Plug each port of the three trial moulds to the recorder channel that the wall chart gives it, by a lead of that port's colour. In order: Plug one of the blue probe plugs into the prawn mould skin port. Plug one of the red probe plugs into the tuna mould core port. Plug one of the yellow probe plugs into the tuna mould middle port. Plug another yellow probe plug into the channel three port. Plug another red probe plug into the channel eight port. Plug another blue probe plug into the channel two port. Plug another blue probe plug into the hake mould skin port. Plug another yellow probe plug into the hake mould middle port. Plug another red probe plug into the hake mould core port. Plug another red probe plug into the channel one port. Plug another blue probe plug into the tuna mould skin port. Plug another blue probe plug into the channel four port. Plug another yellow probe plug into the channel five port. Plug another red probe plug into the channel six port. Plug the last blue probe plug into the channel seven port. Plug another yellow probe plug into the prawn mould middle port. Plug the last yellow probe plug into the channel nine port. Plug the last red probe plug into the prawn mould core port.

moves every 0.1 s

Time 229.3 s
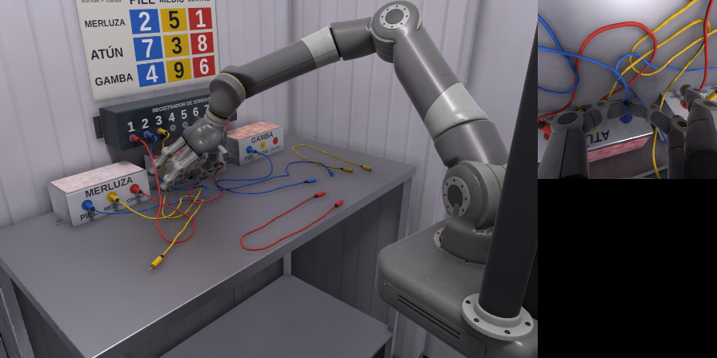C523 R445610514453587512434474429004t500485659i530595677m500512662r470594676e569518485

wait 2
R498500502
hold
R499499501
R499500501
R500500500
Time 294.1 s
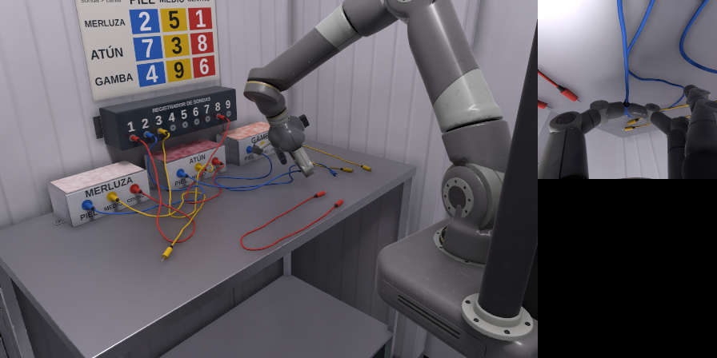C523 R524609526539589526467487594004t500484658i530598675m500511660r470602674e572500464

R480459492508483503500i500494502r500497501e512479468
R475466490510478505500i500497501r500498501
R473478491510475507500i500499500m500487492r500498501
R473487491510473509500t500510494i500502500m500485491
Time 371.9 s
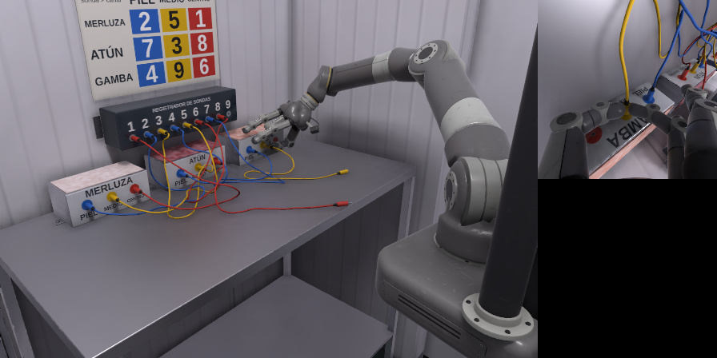C523 R500609575431571487447438441004t500484658i530595676m500512661r470595676e599540503

R494500505
R493500506
R493500506
R493500505
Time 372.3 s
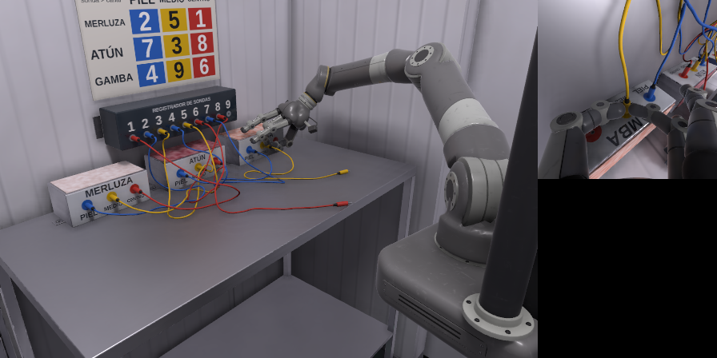C523 R498609576431571487447438442004t500484658i530594676m500512661r470595676e597541504

R494500504
hold
hold
hold
R497500502
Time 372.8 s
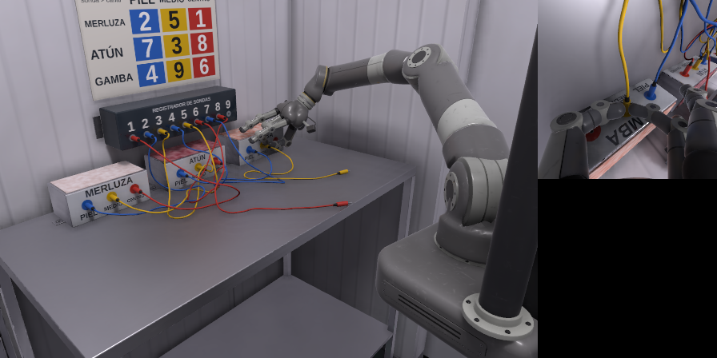C523 R497609577431571487447438442004t500485658i530594676m500512661r470595676e596542504

Rt500513492m500480488
R499500501t500504498m500493497
R500500500t500499500m500501500
Rt500498500m500502500
Rt500496500m500504500
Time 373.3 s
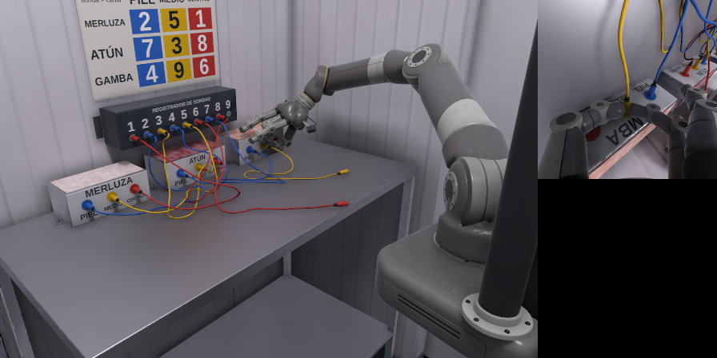C523 R497609577431571487447438442006t500484658i530594676m500512661r470595676e596542504

R500500499t500495500m500505500
R502498498i500514493m500506500r500514492
R511491494i500517491m500504499r500519489
R520485487500501500500i500521488r500523485
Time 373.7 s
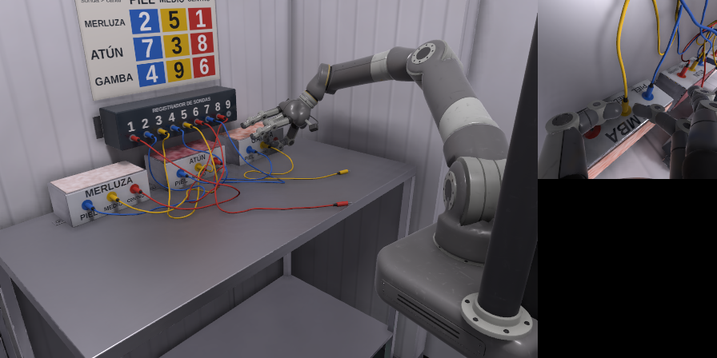C523 R500607575431571487447438442016t500479658i530607670m500518661r470609669e598540503

R527481480501505499500i500518488r500517488
R529481475502510498500i500513490r500511492
R528484473503515496500r500506495
R527490476504520494500i500504496e522452454
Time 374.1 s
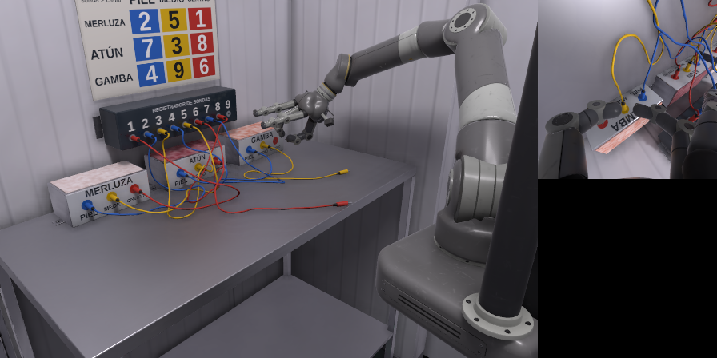C523 R513600566433574503434443450017t500479658i530623659m500519660r470623658e612521489

R524495479504524493500e515457454
R522498481503527493500r500503497e503459454
R521498483503527492500r500503497e487460454
R519499484502526491500e473462455
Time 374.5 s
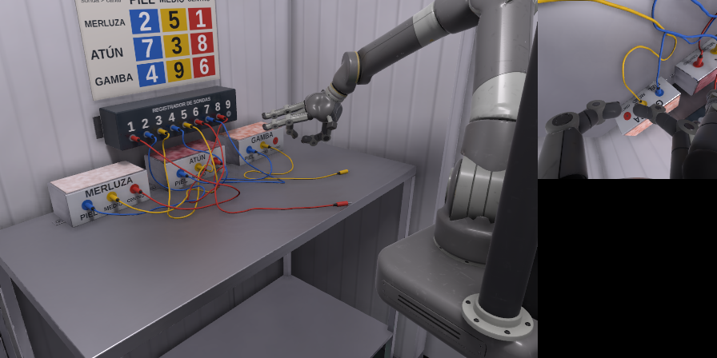C523 R524599559449580532414454479017t500479658i530624657m500519660r470620661e615502469

R518499485501526491500e461466457
R517499486501524492500r500503497e457472460
R516498487500522492500r500503497e460480465
R516497489499522492500r500503497e467486472
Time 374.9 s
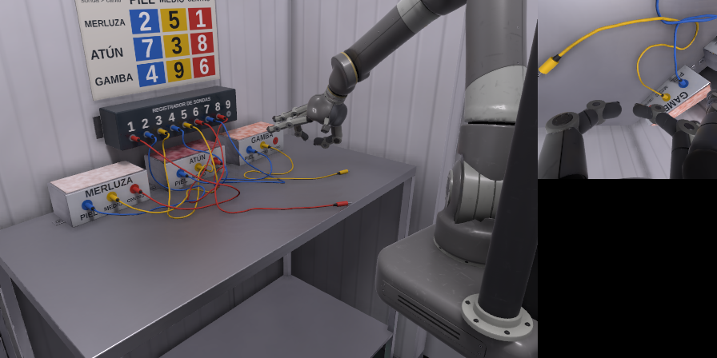C523 R532599553472584546408464511017t500479658i530624657m500519660r470618663e599490452

R516498489499523492500r500503497e473491479
R517498488499524492500
R518498488498526492500
R519497488496528491500
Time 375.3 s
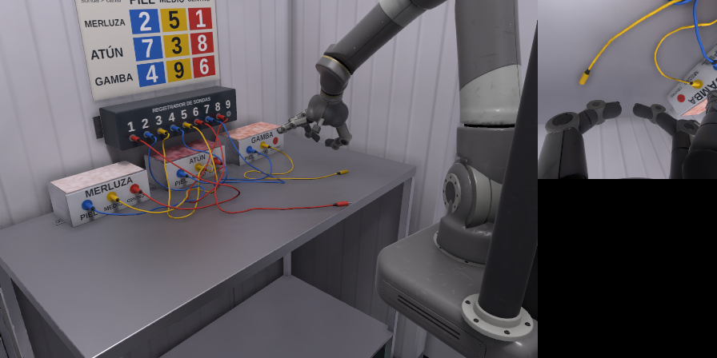C523 R540598548499587550415473545017t500479658i530624657m500519660r470616665e589488444

R521498488495530490500r500506495
R521500487494530491500
R520506488494528492500
R518514489494525493500r500505496
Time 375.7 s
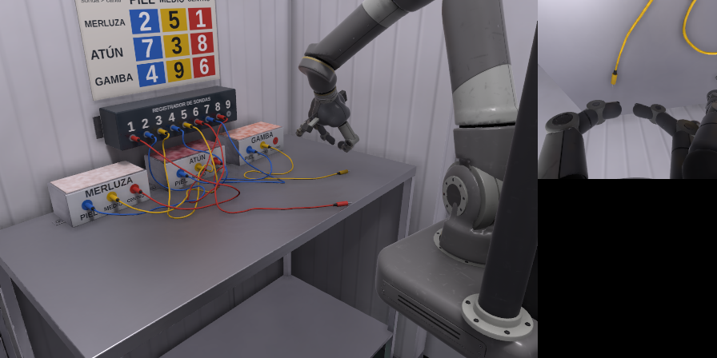C523 R550600542528589537439487578017t500479658i530624657m500519660r470618663e584489448

R512520492495518495500r500505496
R503523496r500505496
R500519499499502499500r500504496
R501510501
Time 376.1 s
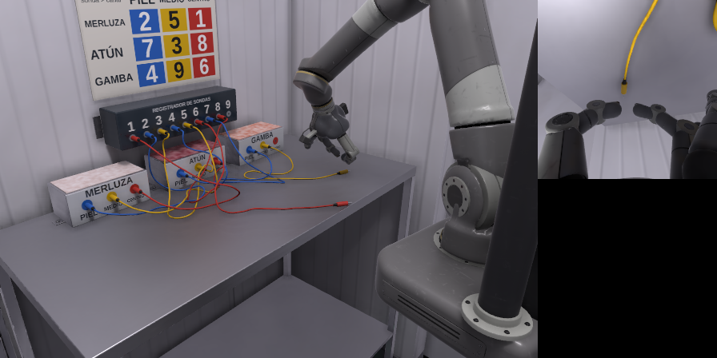C523 R553608540535589530449491585017t500479658i530624657m500519660r470623659e581493455

R501504501
hold
hold
R500501500
R499511499500502500500
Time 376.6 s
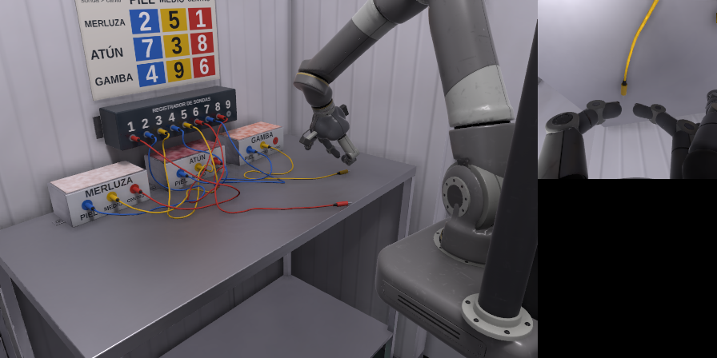C523 R553609541535589530449491585017t500479658i530624657m500519660r470624657e581493456

R497521498500504500500
R497522498
R500518499e499506511
R501513499
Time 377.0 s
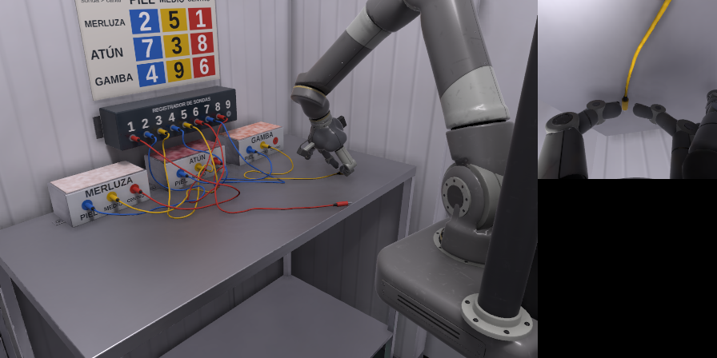C523 R552618540536589529452491587017t500479658i530624657m500519660r470624657e579496461

R501509500
hold
R499501500
hold
hold
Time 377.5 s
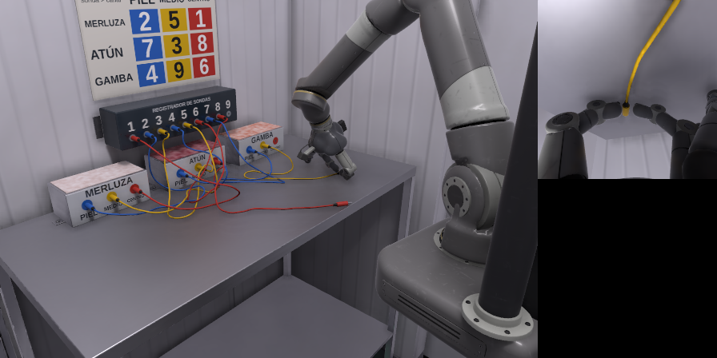C523 R552620540536589529452491587016t500479658i530624657m500519660r470624657e578497462

Rt500504500m500496500
Rt500505500m500495500
Rm500495500
Rt500504500m500495500
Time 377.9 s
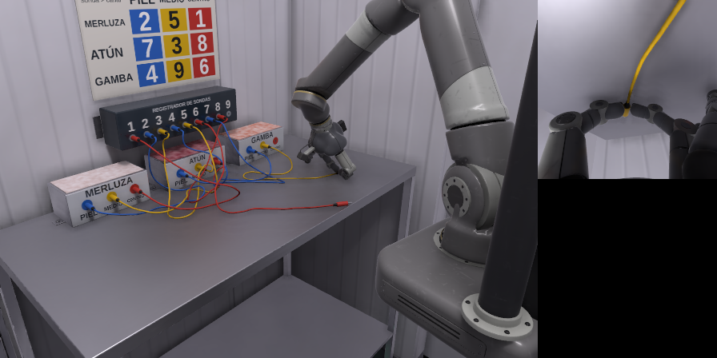C523 R552620540536589529452491587007t500484658i530624657m500514660r470624657e578497462

Rt500503500m500495500
Rt500498500m500499499
Rt500504497i500497503m500491495r500497503
Rt500510493i500494505m500483488r500493506
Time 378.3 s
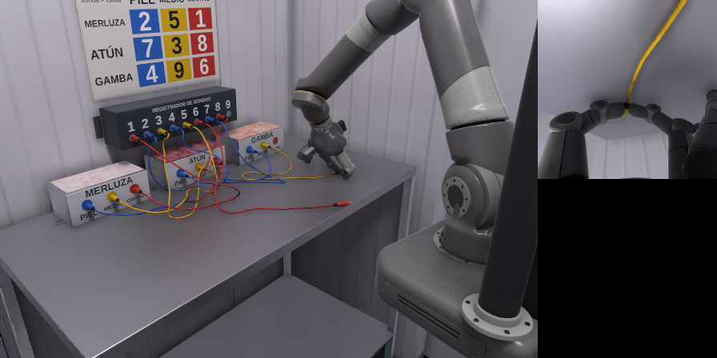C523 R552620540536589529452491587005t500484657i530623658m500512660r470623658e578497462

Rt500508495i500493506m500487492r500493506
Rt500510495i500492506m500485492r500492506
Ri500492506r500492506
Rt500511494i500492506m500484491r500492506
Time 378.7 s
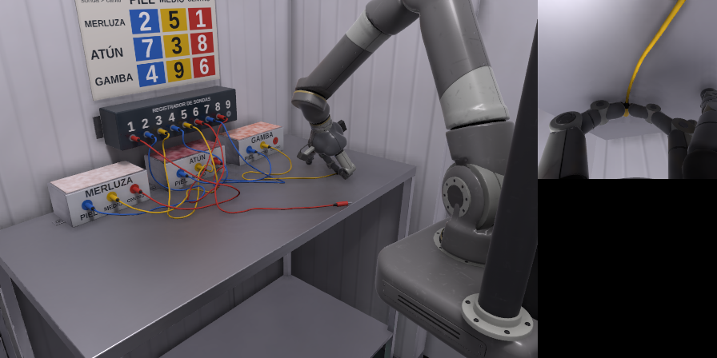C523 R552620540535589529452491587004t500484658i530618662m500512660r470614666e578497462

Rt500512493i500492506m500482489r500492505
R501500500m500481489r500492505
Rt500513492i500492506r500493504
R501499500i500492505m500480488r500493504
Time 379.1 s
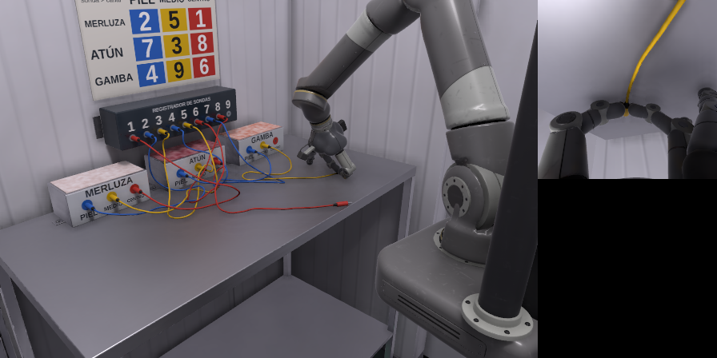C523 R552619540535589529452490587004t500484658i530616664m500512660r470605671e579497462

R501498499t500514491i500492505m500479487
R500492499i500492505m500479486r500495502
R499485499t500515491i500492505m500478486
R497477499499499500500t500514491i500492505m500479487r500497501
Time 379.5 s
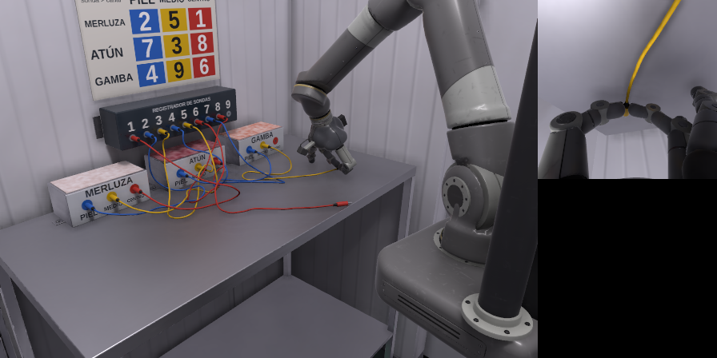C523 R552615540535589529451491587004t500484658i530607670m500512660r470598674e579495460

R496471499499497501500t500511493i500492505m500484490r500496502
R493463499497490504500t500509495i500492504m500487493r500495503
R490460499495483508500t500510494i500491504m500485491r500496502
R490469500493478510500t500512492m500482489r500498501
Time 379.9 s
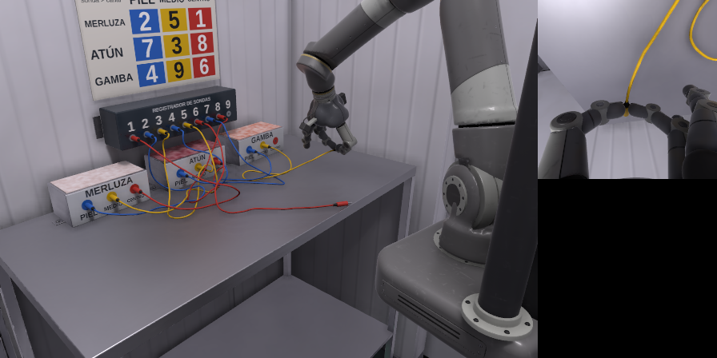C523 R548599539522593530437491577004t500484658i530597675m500512660r470594677e584490450

R490483502491475510500t500513491m500480487
R489491504491474508500t500515490m500478485r500501500
R488494503491473507500t500516489m500476484
R487494502492472505500
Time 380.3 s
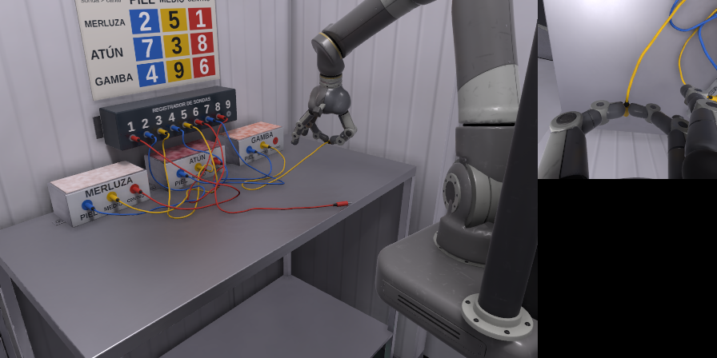C523 R542595540502598521412492547004t500484658i530595676m500512660r470595677e590489448

R487494503494472503500e511504511
R486494503497472503500e511504511
R485494502498471503500
R482493502500471504500
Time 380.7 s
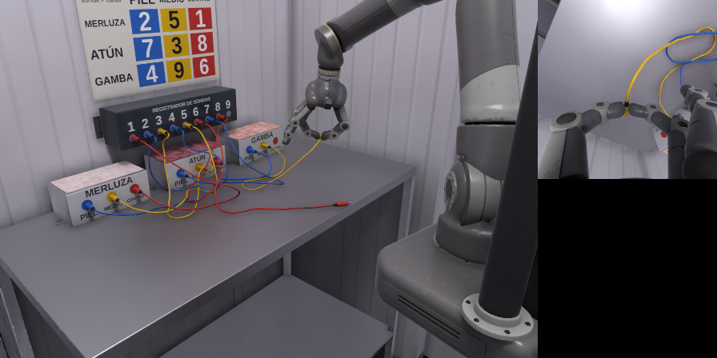C523 R536593540492598515401490510004t500484658i530595676m500512660r470595677e594491452

R480492503501473508500
R477490503501476513500
R475489504501479518500
R472489504499483523500
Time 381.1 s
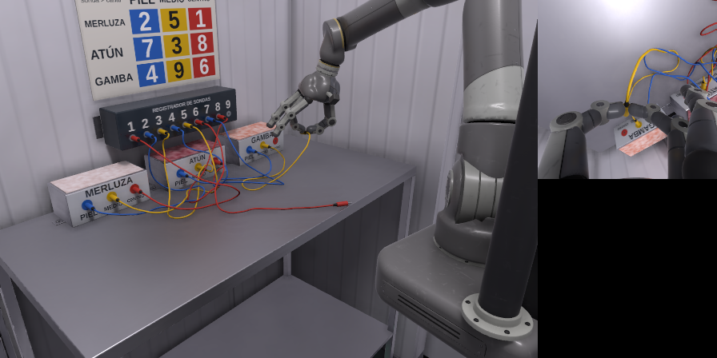C523 R526588541470595510408473473004t500484658i530595676m500512660r470595677e599493456

R471489504497486526500
R471488505494489527500
R471488506493490528500
R470490506492490528500
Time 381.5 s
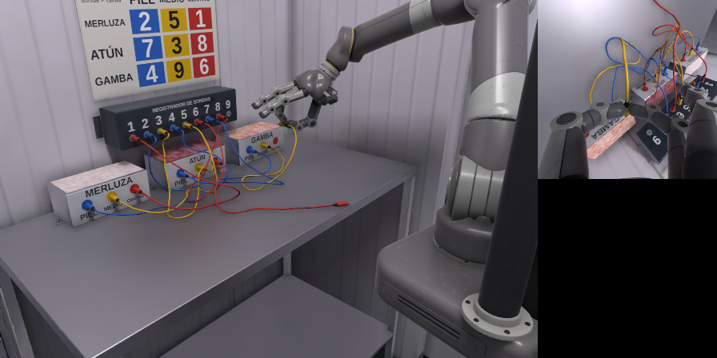C523 R512583542436576494431439461004t500484658i530595676m500512660r470595677e613503470

R469491508490491526500
R464493514489492525500e503548548
R458496520489492523500e481547547
R458501523492494516500e471543541
